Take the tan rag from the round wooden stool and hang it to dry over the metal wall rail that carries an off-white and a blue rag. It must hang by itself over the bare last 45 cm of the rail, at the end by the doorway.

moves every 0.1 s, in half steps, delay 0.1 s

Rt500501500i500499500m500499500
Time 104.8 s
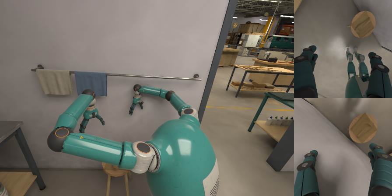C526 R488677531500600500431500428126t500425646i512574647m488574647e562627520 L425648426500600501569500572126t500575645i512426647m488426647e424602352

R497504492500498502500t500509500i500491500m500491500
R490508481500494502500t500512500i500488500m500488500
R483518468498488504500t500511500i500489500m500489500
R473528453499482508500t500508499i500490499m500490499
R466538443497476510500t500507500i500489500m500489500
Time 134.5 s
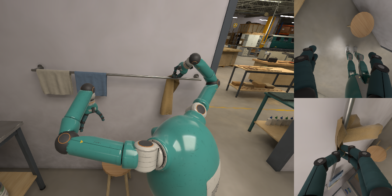C526 R561579510469570564531571437000t500496645i512503646m488503647e633584495 L425639426500600501569500572126t500575645i512426647m488426647e425611358

R497592490472496487500
R498592496475498489500
R498590502477498488500
R499586506481498490500
R499584508483498492500
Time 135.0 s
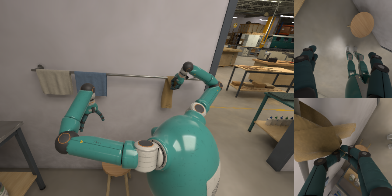C526 R560604509477586545540550423000t500496645i512502646m488503647e639589492 L425639426500600501569500572126t500575645i512426647m488426647e425611358

R499582508485498492500
R499580508485498492500
R499578510485498494500e508512497
R499562508489498495500
R498540504494500497500
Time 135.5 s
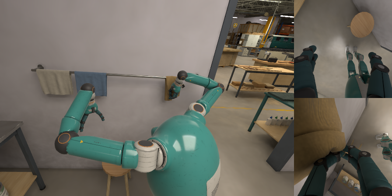C526 R560626511483593532544536418000t500496645i512502646m488503647e642592490 L425638426500600501569500572126t500575645i512426647m488426647e425611358

R500522502
R500506500498500500500
R500500500
hold
hold
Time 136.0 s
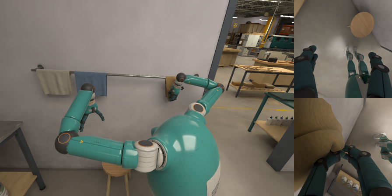C526 R560630511484594530544534417000t500496645i512502646m488503647e642592490 L425639426500600501569500572126t500575645i512426647m488426647e425611358

hold
hold
hold
hold
hold
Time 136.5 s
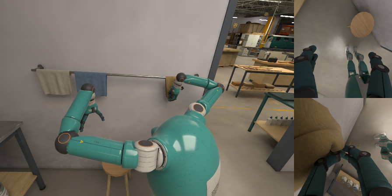C526 R560630511484594530544534417000t500497645i512502646m488503647e642592490 L425639426500600501569500572126t500575645i512426647m488426647e425611358

hold
hold
hold
hold
hold
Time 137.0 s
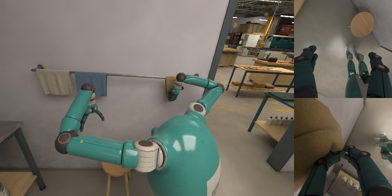C526 R560630511484594530544534417000t500497645i512502646m488503647e642592490 L425639426500600501569500572126t500575645i512426647m488426647e425611358

hold
hold
hold
hold
hold
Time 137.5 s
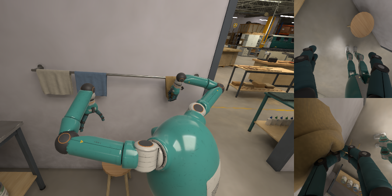C526 R560630511484594530544534417000t500497645i512502646m488503647e642592490 L425639426500600501569500572126t500575645i512426647m488426647e425611358

hold
hold
hold
hold
hold
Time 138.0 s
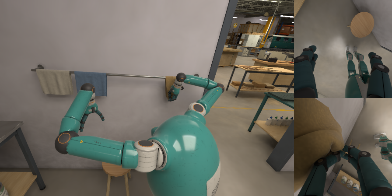C526 R560630511484594530544534417000t500497645i512502646m488503647e642592490 L425639426500600501569500572126t500575645i512426647m488426647e425611358

hold
hold
hold
hold
R500500502t500523485i500481489m500479487
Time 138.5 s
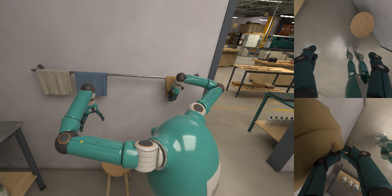C526 R560630511484594530544534417000t500497645i512502646m488503647e642592490 L425639426500600501569500572126t500575645i512426647m488426647e425611358

R500500504t500510493i500494495m500492494
Rt500488500i500514500m500513499
R500500500t500492501i500505500m500504499
R501494490t500485503i500514502m500513501
R500488480t500481502i500518501m500517500
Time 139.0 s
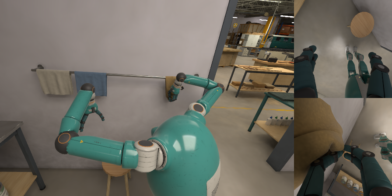C526 R560630512484594530544534417002t500490644i512509646m488509646e642592490 L425639426500600501569500572126t500575645i512426647m488426647e425611358

R500480466t500477500i500524500m500523500
R501472454t500483500i500518500
R502466445
R502466441
R500466444
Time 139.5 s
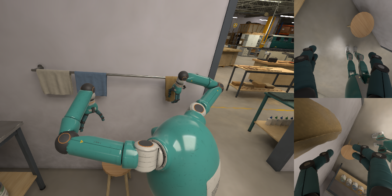C526 R560623500484594530544534417048t500467646i512532646m488532646e641591491 L425639426500600501569500572126t500575645i512426647m488426647e425611358

R501470452
R500478462
R501486474
R501492488
hold
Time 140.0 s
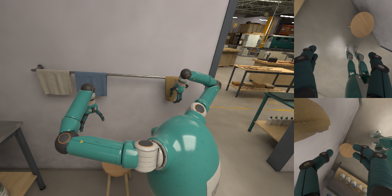C526 R560617489484594530544534417049t500466646i512533646m488533646e637588494 L425639426500600501569500572126t500575645i512426647m488426647e425611358

hold
hold
hold
hold
hold
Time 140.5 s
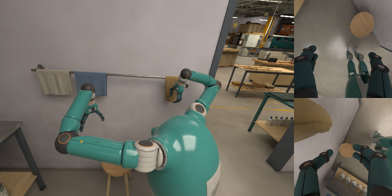C526 R560616489484594529544533417049t500466646i512533646m488533646e637588494 L425639426500600501569500572126t500575645i512426647m488426647e425611358

hold
hold
hold
hold
hold
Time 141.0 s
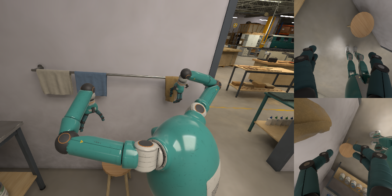C526 R560616489484594529544533417049t500466646i512533646m488533646e637588494 L425639426500600501569500572126t500575645i512426647m488426647e425611358

hold
hold
hold
hold
hold
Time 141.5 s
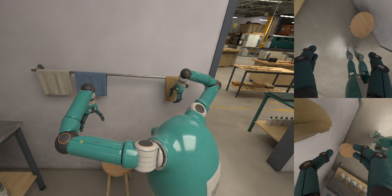C526 R560616489484594529544533417049t500466646i512533646m488533646e637588494 L425639426500600501569500572126t500575645i512426647m488426647e425611358

hold
hold
hold
hold
hold
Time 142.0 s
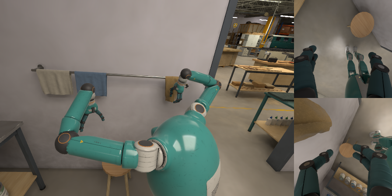C526 R560616489484594529544533417049t500466646i512533646m488533646e637588494 L425639426500600501569500572126t500575645i512426647m488426647e425611358

done
